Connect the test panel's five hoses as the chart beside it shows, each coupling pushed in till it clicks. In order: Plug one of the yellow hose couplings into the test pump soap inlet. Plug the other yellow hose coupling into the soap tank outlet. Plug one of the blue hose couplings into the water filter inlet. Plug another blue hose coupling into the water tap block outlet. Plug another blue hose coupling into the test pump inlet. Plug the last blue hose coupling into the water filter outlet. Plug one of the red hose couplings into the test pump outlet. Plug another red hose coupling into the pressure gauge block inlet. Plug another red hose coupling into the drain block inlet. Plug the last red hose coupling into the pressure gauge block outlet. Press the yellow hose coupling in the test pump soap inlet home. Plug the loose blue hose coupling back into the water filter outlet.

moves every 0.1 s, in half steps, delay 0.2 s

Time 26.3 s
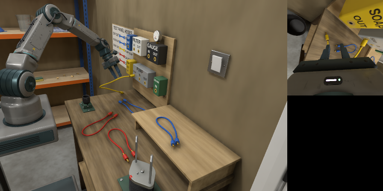C525 R461614555549584479577446467033e382519510

R491528507484490502500
hold
hold
hold
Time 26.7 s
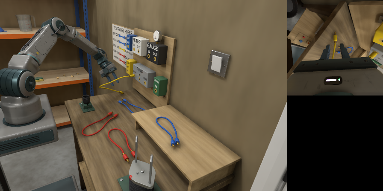C525 R457626558553578466581442494033e382533518

R514520493504500495497
R530540485509500493495
R536548481509500493500
R536546481509500495500
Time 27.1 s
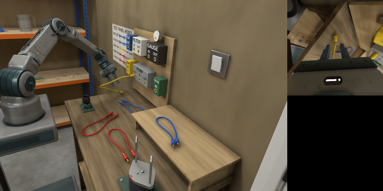C525 R458628558554577466581441493032e382534519

R530538485
R522528488
R511516494
hold
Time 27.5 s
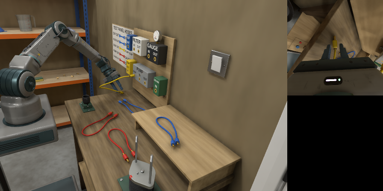C525 R466637554557577471578439490028e384538520

R500500500
hold
R500500500500500500472
hold
hold
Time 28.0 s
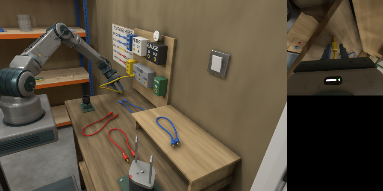C525 R467639553557577471578439490028e385539521

hold
R501494498
R500470500503502499500
R498442499507504499500
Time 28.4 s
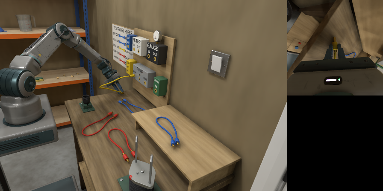C525 R467639553557577471578439490015e385539521

R487424501523516497500
R477418499542530494500
R470420500555540493500
R465422501562546496500
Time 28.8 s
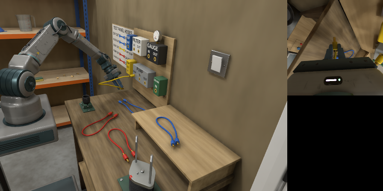C525 R466629553556579474577439480015e383531517

R465426501563548500500
R471430503558546502500
R495448511542534503500
R522470520525520502500
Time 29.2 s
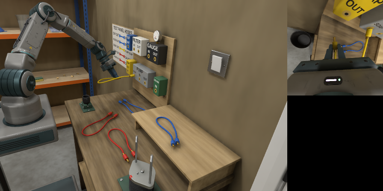C525 R459612553554584493559456433015e374514506

R537488524513510501500
R535496521
R521498511
hold
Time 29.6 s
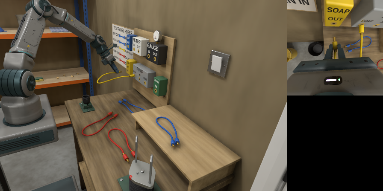C525 R461604557553585502546474415015e375510502

hold
hold
R517500507
R533498514501500498500
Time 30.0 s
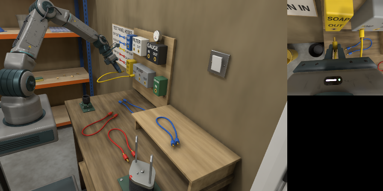C525 R464604558553585503546474415015e377511503

R536500517
R528498516
R525500513
R527500513
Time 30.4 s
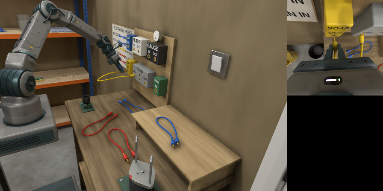C525 R470604561553584503546474415015e381514505

R520502510
hold
R511502505
hold
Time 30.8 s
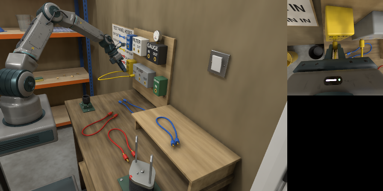C525 R472603563553585502545474415015e384516506

R513502505
R516500509
R521500513
R524500515
R521498513
R522500514
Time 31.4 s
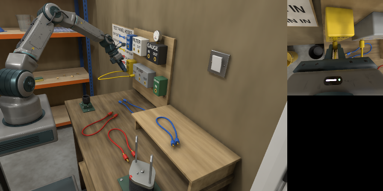C525 R474603563553585502545474415015e385516507

R521500513
R508500508
R497500501
R496500498
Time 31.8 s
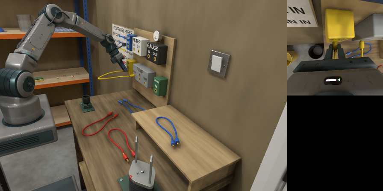C525 R474603563552586501545473415015e386517507

R496500498
hold
R496498498500500500500
R496498498500500500518
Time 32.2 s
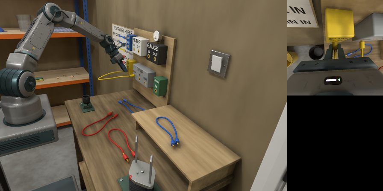C525 R474603563553584503546474415015e385516506

hold
hold
hold
R501496498
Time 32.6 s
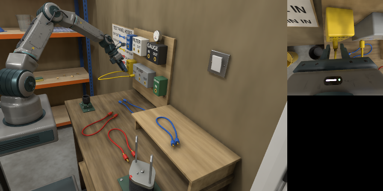C525 R473603563553584503546474415033e384515506

R486474496e482488490
R474452489
R488446456502506501500
R516456420503512503500
